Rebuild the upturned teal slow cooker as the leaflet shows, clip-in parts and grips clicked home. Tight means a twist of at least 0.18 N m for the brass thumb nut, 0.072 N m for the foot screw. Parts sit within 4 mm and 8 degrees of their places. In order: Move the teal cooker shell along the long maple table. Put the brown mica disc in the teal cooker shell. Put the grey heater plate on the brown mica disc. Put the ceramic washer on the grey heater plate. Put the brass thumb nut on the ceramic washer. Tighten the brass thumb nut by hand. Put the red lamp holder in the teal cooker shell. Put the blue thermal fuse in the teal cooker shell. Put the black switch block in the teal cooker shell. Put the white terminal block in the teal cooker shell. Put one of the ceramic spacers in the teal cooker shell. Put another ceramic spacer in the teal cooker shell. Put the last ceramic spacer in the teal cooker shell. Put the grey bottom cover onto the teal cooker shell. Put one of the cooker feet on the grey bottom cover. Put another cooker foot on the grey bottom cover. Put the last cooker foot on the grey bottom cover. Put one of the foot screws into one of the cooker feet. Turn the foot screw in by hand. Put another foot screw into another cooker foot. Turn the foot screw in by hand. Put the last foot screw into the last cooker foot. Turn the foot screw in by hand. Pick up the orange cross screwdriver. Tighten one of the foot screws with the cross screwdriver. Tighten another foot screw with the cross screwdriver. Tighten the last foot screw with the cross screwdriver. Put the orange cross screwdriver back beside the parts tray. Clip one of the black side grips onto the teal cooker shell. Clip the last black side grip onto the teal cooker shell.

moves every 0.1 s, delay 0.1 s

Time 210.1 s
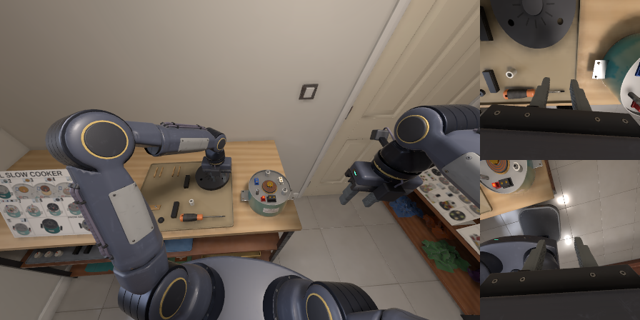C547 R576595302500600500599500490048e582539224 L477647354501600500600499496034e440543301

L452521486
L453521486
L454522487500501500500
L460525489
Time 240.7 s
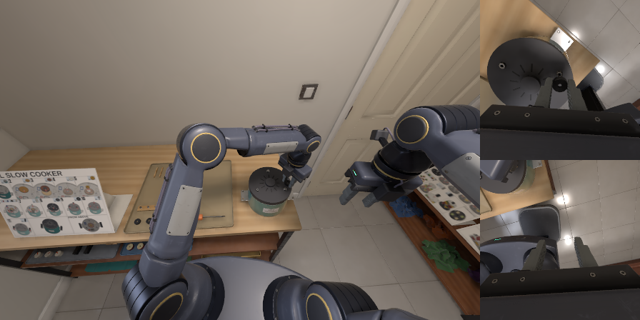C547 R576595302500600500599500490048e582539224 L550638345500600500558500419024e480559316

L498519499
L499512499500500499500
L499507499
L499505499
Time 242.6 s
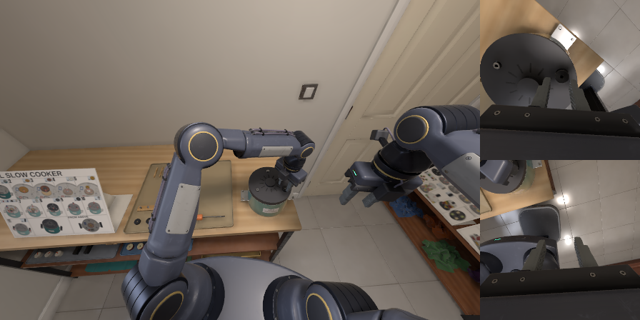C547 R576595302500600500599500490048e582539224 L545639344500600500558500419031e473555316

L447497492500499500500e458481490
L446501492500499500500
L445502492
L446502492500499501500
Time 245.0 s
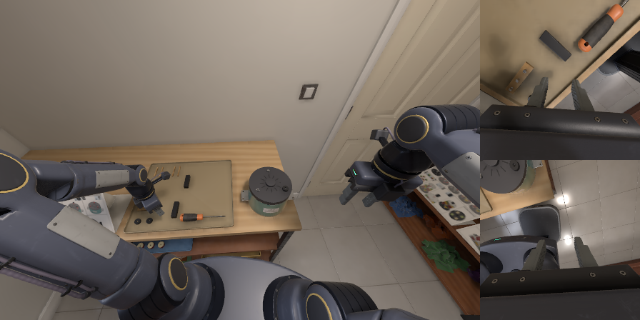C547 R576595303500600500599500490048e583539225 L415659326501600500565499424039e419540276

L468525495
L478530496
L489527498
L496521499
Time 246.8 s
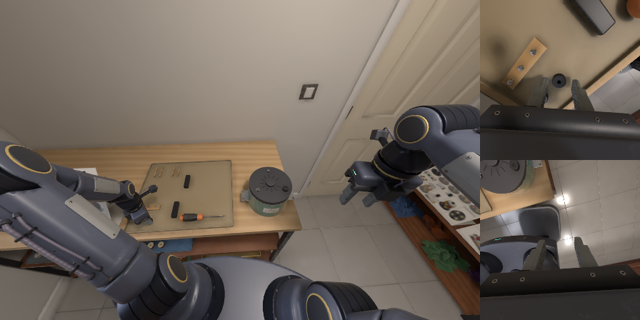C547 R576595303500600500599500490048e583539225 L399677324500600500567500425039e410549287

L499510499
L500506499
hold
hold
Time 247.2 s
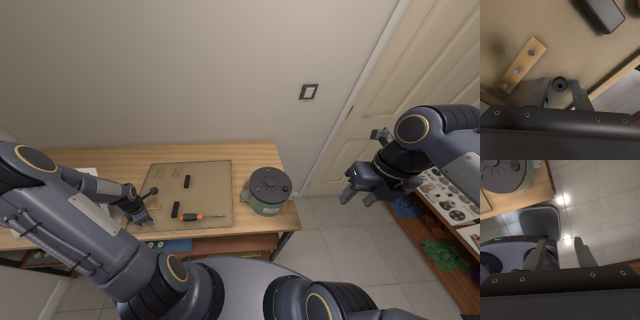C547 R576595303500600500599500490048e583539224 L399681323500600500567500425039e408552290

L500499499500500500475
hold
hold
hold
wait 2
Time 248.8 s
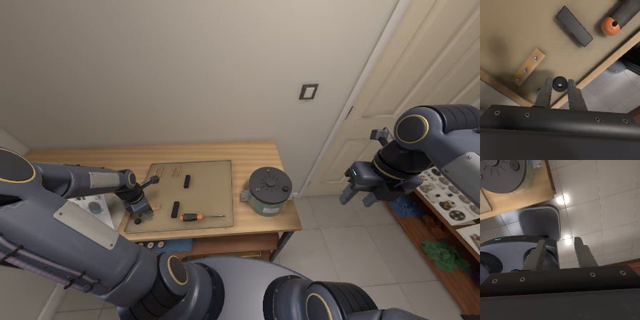C547 R576595303500600500599500490048e583539225 L408662327500600500567501425025e417542279

L548482516
L550482516
L549483515
L549483516500499499500
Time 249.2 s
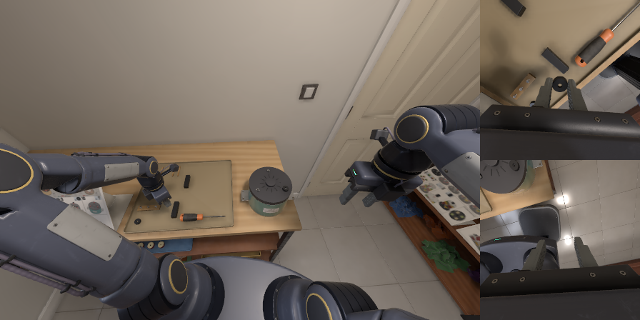C547 R576595303500600500599500490048e583539224 L430652334500600500567500425025e422539278

L549483516
L549482515
L549482516500500500500
L548483516
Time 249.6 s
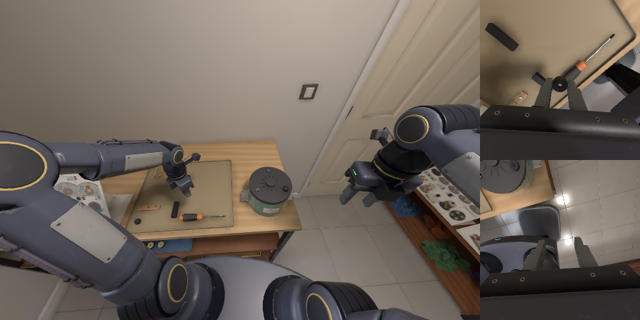C547 R576595303500600500599500490048e583539224 L449646340500600500567500426025e424540283

L548483516
L549483515
L549484515
L549484516
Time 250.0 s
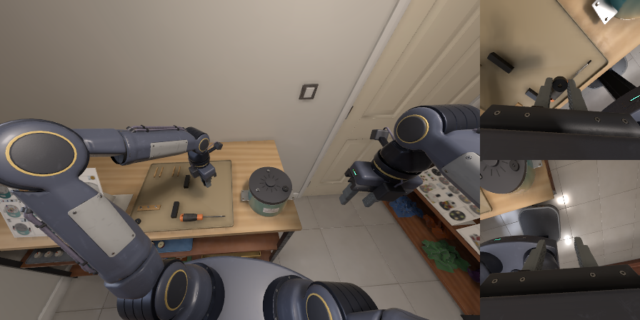C547 R576595303500600500599500490048e582539224 L469639348500600500567500426025e430541292

L550486516501499500500
L551489516
L550491516
L551493517500500499500
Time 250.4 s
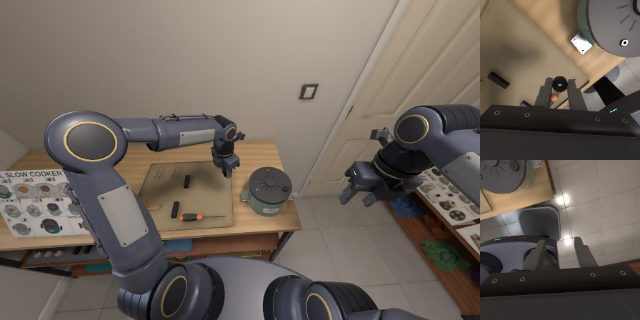C547 R576595303500600500599500490048e582539224 L490633355499600500568501427025e440544303

L551495516
L552497516e536519526
L550498516
L549500516
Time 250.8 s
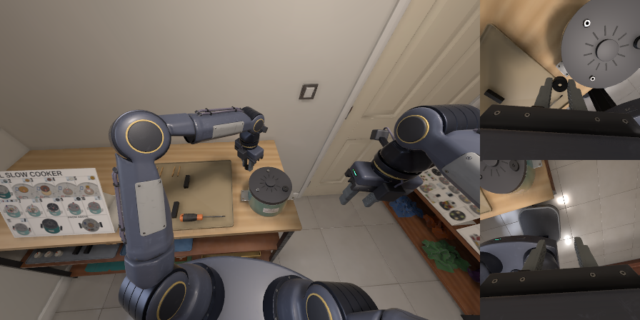C547 R576595302500600500599500490048e582539224 L512631362500600500568500427025e455551314

L547501515501499500500
L541503513
L526507508
L511511504
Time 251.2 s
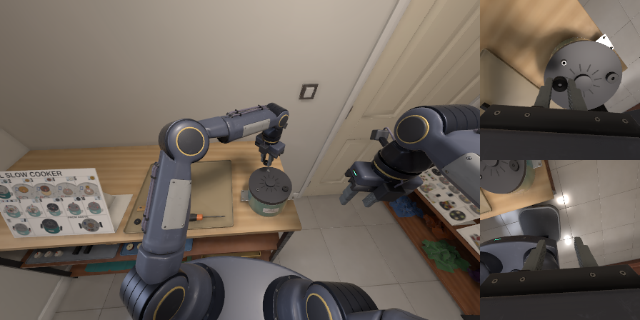C547 R576595302500600500599500490048e582539224 L532631369499600500569500428025e471560321

L502507501
L499502500500500499500
hold
hold
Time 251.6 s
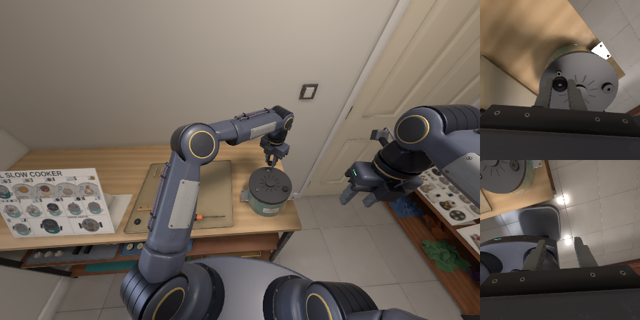C547 R576595302500600500599500490048e582539224 L535635370500600500569500428025e475563322

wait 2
L498499498
hold
L498499499
hold
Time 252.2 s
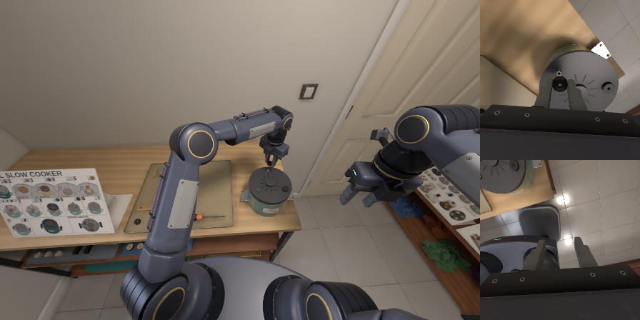C547 R576595302500600500599500490048e582539224 L535635370500600500569500428025e474563322

hold
hold
L499506499
L498513499
L498520499
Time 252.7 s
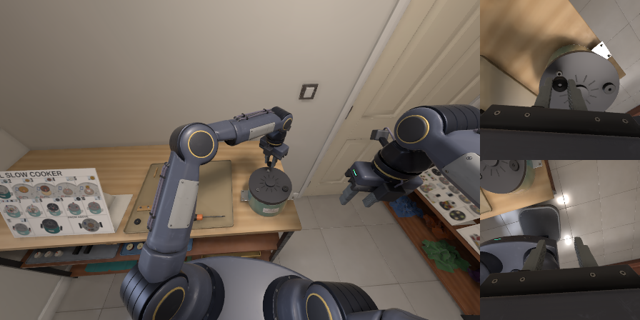C547 R576595302500600500599500490048e582539224 L535636370500600500569500428025e474563322

L498522499
L498519499
L499512499
L499507499
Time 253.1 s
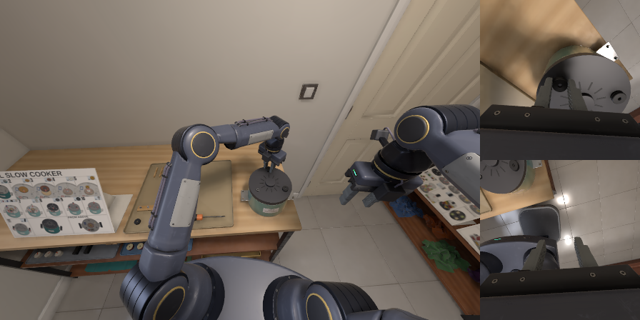C547 R576595302500600500599500490048e582539224 L534645370500600500569500428025e474565324

L499505499
L499503499
hold
hold
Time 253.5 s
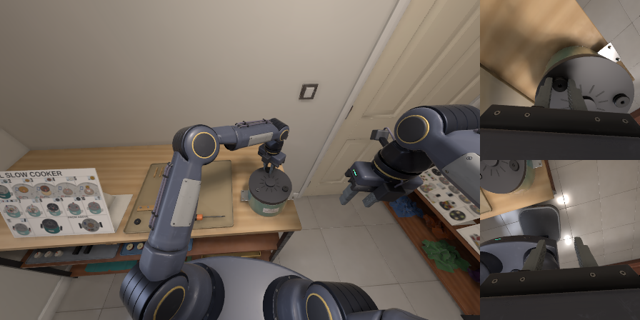C547 R576595302500600500599500490048e582539224 L535647370500600500569500428025e474566325

L499500499500500500510
L499500499500500500506
hold
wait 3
L499495499
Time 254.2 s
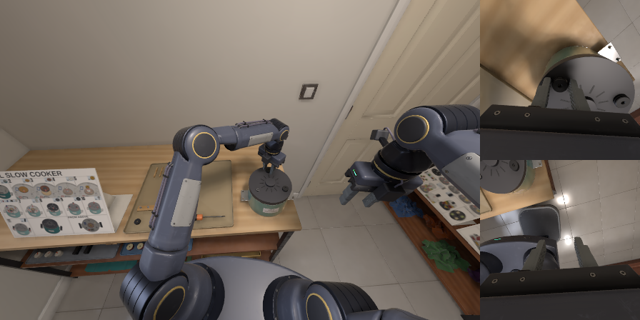C547 R576595302500600500599500490048e582539224 L534647370500600500569500428031e474566325

L498489499
L492481497
L482474493
L468477489500501500508
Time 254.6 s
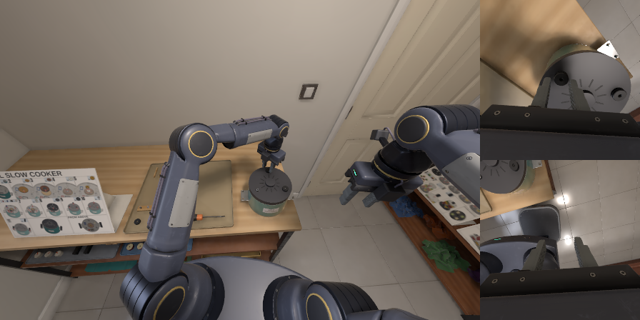C547 R576595302500600500599500490048e582539224 L532642369500600500569500428031e473564323

L455488485500502500500
L448498484e456480487
L447502483500501500500
L448503483500502500500
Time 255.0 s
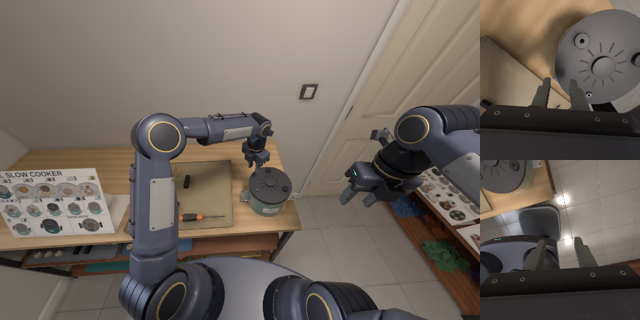C547 R576595302500600500599500490048e582539224 L514638364500600500568500426038e458554318

L448504482
L447505482499502500500
L449506483
L448507483500502501500
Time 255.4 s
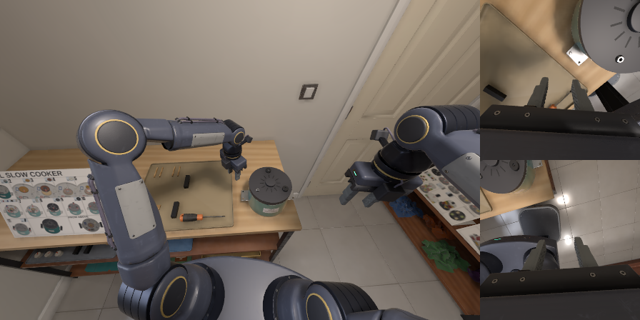C547 R576595302500600500599500490048e582539224 L492640356501600500565500424039e442548309

L448508483
L449509483500501500500
L448510483499501500500
L449511484499502500500
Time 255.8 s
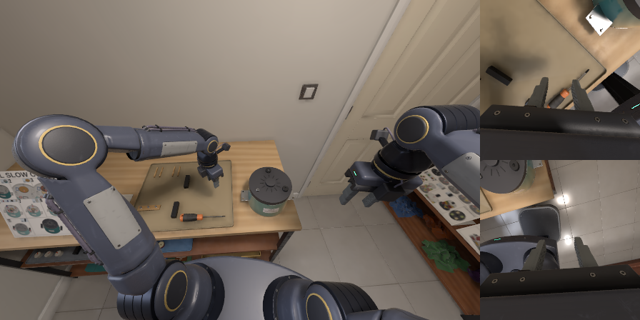C547 R576595302500600500599500490048e582539224 L470644349500600500564500423039e431544298

L450511484500502500500
L450511483500502501500
L449510482
L449510483500501500500
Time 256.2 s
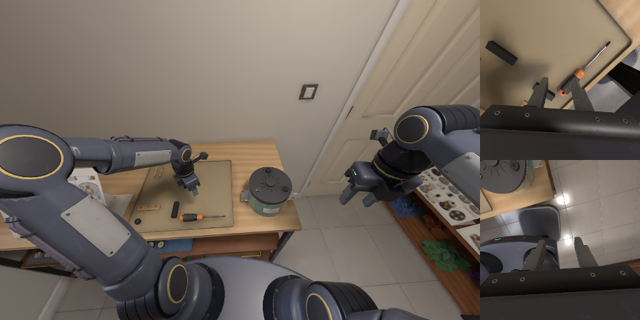C547 R576595303500600500599500490048e583539224 L449649343500600500562500421039e424542288

L449511483500502500500
L450511483
L450511483500502501500
L449511483
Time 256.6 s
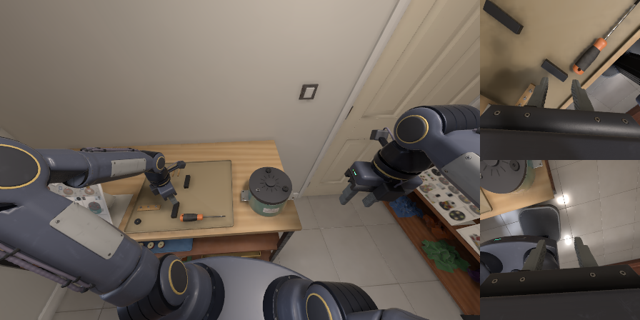C547 R576595303500600500599500490048e583539224 L428654336500600500560500420039e420541280

L449510484500501500500
L448510483500501500500
L449511483500502501500
L451513484500502501500
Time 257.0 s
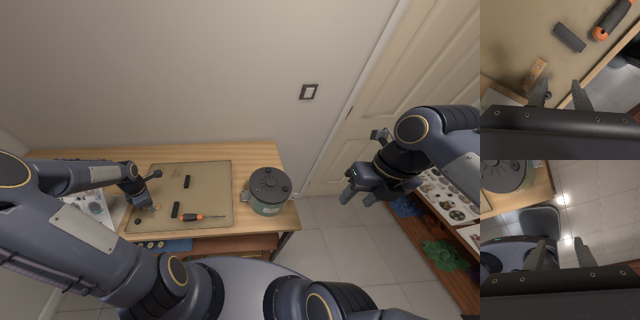C547 R576595303500600500599500490048e583539225 L403659328500600500558500418039e416542278

L455517485
L465523488500501500500
L476528492
L488527495
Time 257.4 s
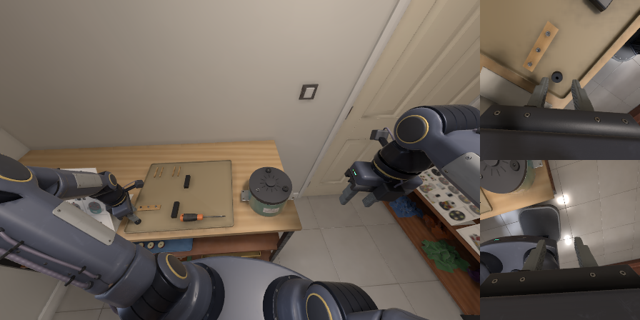C547 R576595303500600500599500490048e583539225 L388669323501600500556499417039e409547282

L496521498
L499512499
L500504499
hold
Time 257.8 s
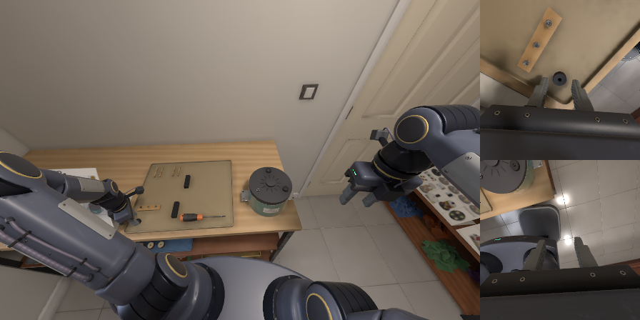C547 R576595303500600500599500490048e583539224 L386675322500600500556500417039e406551285

hold
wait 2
L502500500
hold
L502499499
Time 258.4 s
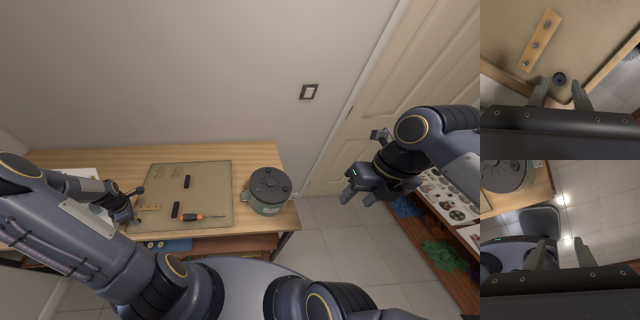C547 R576595303500600500599500490048e583539225 L387675323500600500556500417039e406551285

L501499499
hold
L500500499
L499505499
L498510499500501500500
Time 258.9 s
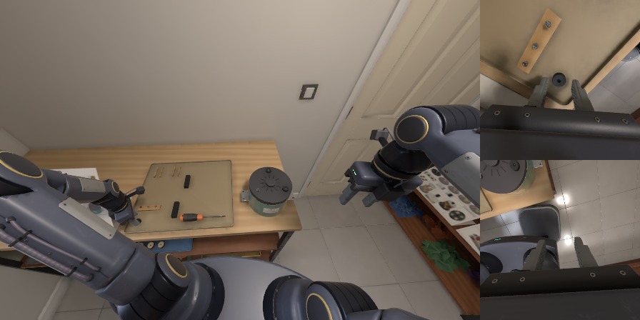C547 R576595303500600500599500490048e583539225 L387675322500600500556500417039e406551285

L498513499
L499512499
L500507499
hold
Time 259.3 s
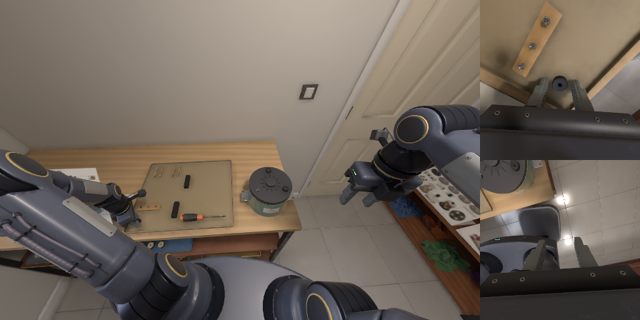C547 R576595303500600500599500490048e583539224 L386681322500600500556499417039e404554288

hold
L501499500501500500475
hold
hold
hold
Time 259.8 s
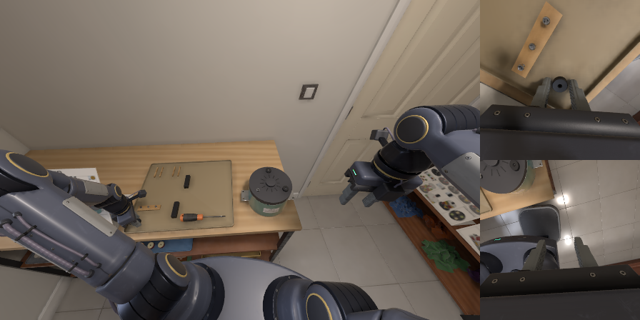C547 R576595303500600500599500490048e583539224 L386681323500600500556500417025e404554288

hold
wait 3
L500493499
L501484499
L506471500
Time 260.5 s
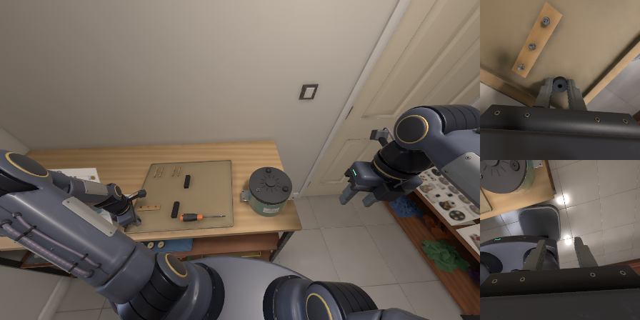C547 R576595303500600500599500490048e583539224 L386680322500600500556500417024e404554287

L514461501
L525459503
L536463505
L545471506499499500500
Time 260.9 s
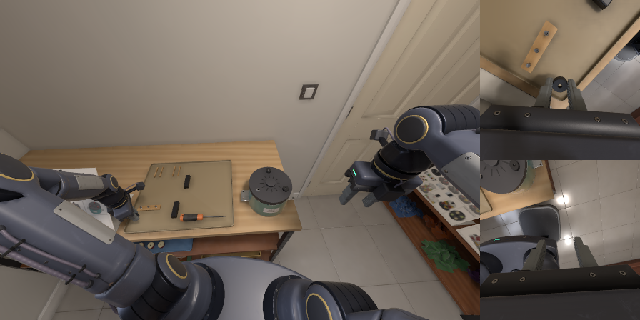C547 R576595303500600500599500490048e583539225 L392666323500600501556501417024e412545280

L551479507
L553482508
L552484507
L554484507
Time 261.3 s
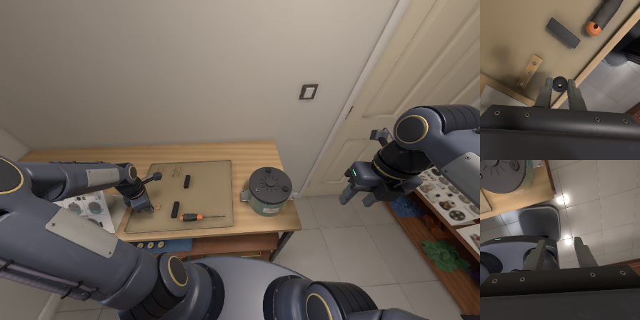C547 R576595303500600500599500490048e583539225 L412655327499600500557500418024e420539274

L553484508
L552484508
L552484507500499499500
L553484507
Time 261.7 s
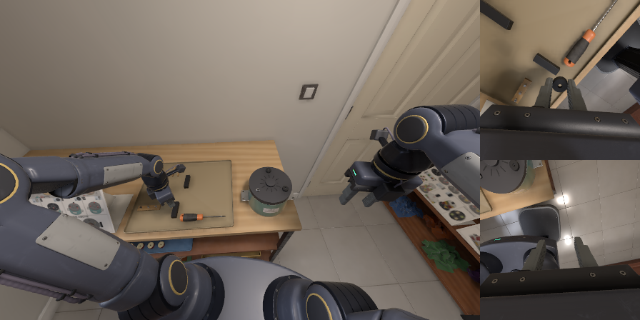C547 R576595303500600500599500490048e583539225 L434649330499600500557500418024e423538273

L554484508
L552484508e503504518
L553484508e504504522
L552484508
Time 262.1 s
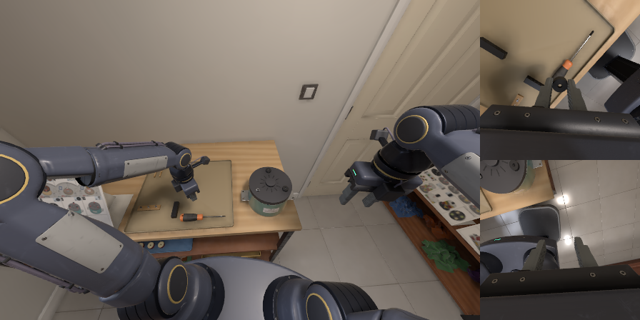C547 R576595303500600500599500490048e582539224 L457642334500600500557500418024e425538279

L552484508500499500500
L553484508
L553485507
L554487507
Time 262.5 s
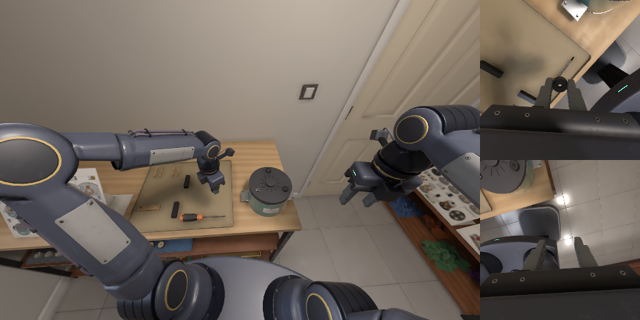C547 R576595303500600500599500490048e582539224 L479635338499600500558500419024e429540290

L553491507
L554494508
L554497508501499499500
L551500507
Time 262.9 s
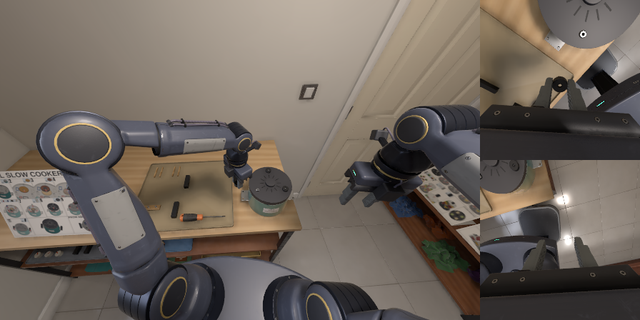C547 R576595303500600500599500490048e582539224 L502631341499600499558500419024e441544302

L544503506
L528507504
L513510501
L503507500
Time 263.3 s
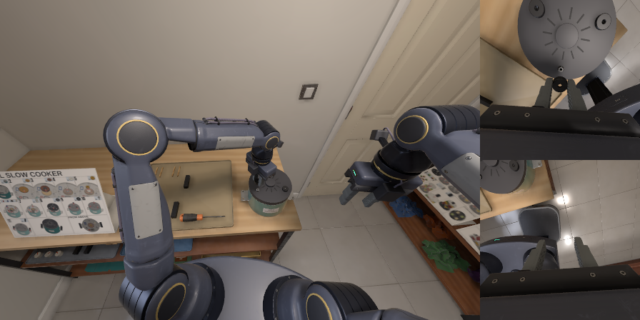C547 R576595302500600500599500490048e582539224 L521633344500600500559500419024e455549311

hold
L499500499
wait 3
L498499499
L497499499
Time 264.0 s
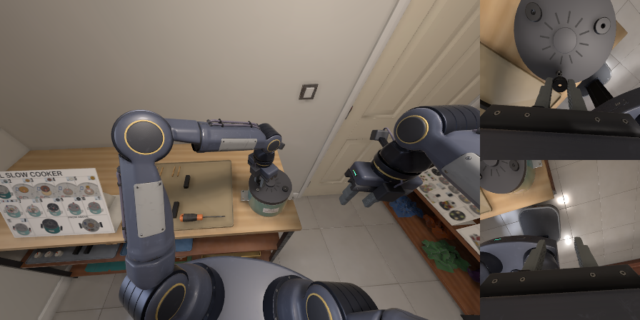C547 R576595302500600500599500490048e582539224 L521635344500600500559500419024e455549312

hold
hold
hold
L499506499
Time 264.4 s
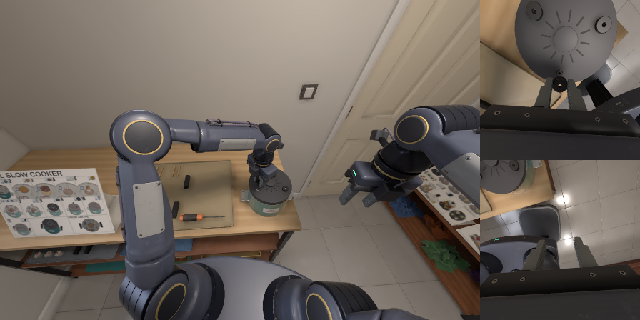C547 R576595302500600500599500490048e582539224 L521635344500600500559500419024e455549311

L499514499
L499521499
L498522499e502508509
L498518499
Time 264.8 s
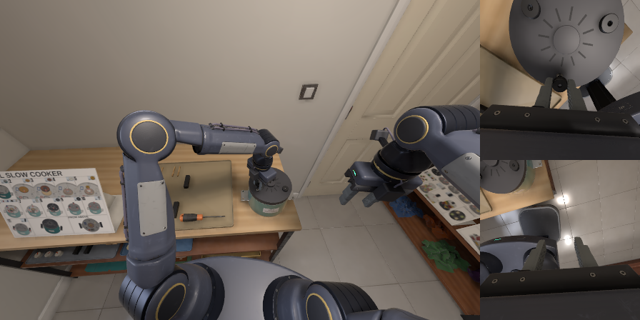C547 R576595302500600500599500490048e582539224 L521641344500600500559500419024e456550313

L499512499
L499508499
L499506499
L499503499
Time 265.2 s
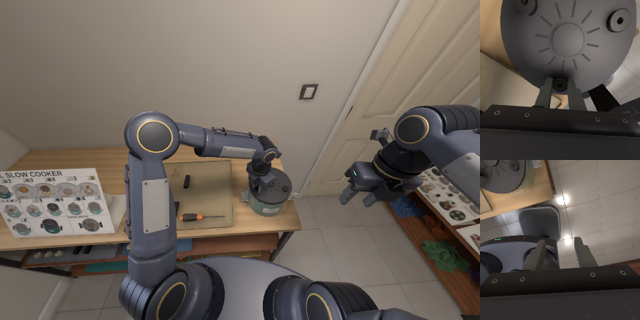C547 R576595302500600500599500490048e582539224 L520647344500600500559500419024e457552316

hold
hold
L500500499500500500510
L500500499500500500507
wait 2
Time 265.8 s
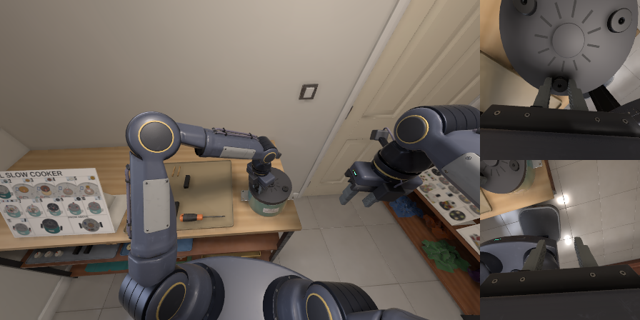C547 R576595302500600500599500490048e582539224 L521647344500600500559500419033e457553316

L499496499
L498490498
L492482498500498500500
L483475499500494500500
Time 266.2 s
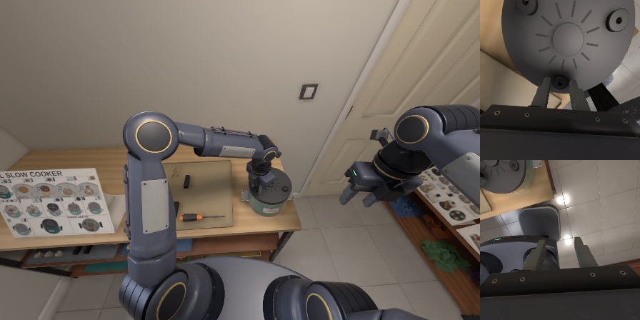C547 R576595302500600500599500490048e582539224 L520644344500600500559500419031e456552315

L469478499500490500491
L456490498500486500500
L447500497500483500500
L445505497500482500500
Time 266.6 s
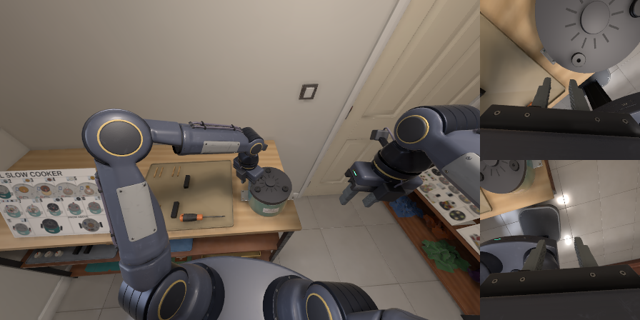C547 R576595302500600500599500490048e582539224 L503638344500600500574500433022e444545305

L446508498500482500500
L447509497500482500500
L447511497500482500500
L448512497500482500500
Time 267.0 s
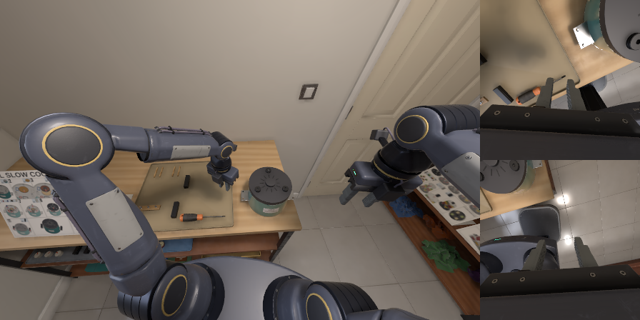C547 R576595303500600500599500490048e582539224 L480642343501600501589500455022e433542295

L449512497499483501500
L447513497499483501500
L447513498500482500500
L449513498501482500500
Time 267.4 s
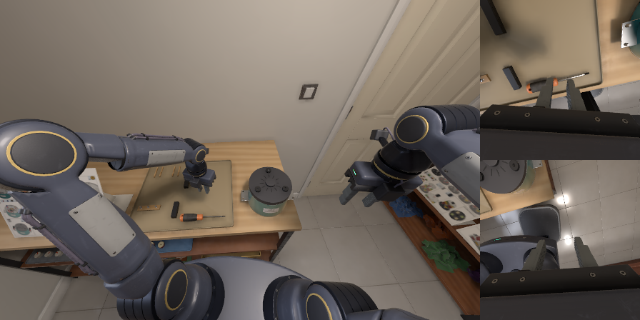C547 R576595303500600500599500490048e582539224 L461647342500600500597500476022e429541290

L449513497500483501500
L449512497500483501500
L447513497500482500500
L448513498500482500500
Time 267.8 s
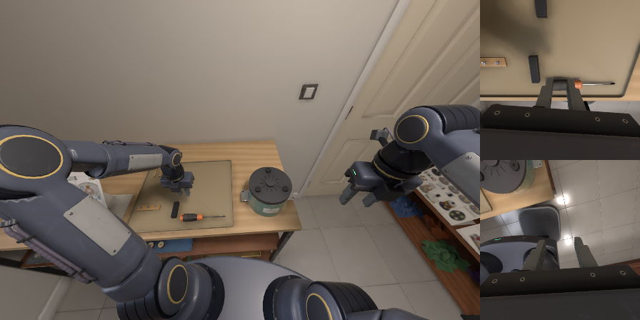C547 R576595303500600500599500490048e582539224 L439653341500600500600500502022e424541286

L449513498500483500500
L448513497500483501500e487507501
L450514497500483501500
L451516498501483501500
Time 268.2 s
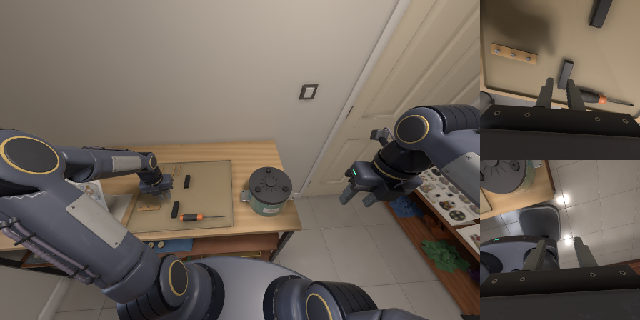C547 R576595303500600500599500490048e582539224 L417659340500600500596500527022e420543286

L461520498501486500500
L474526498500491500500
L486526499500495501500
L494521499
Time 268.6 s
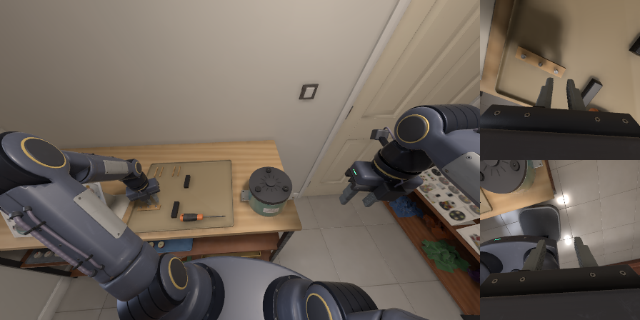C547 R576595303500600500599500490048e583539224 L403669340500600500590500544022e414548291

L498511499
L500504499
hold
hold
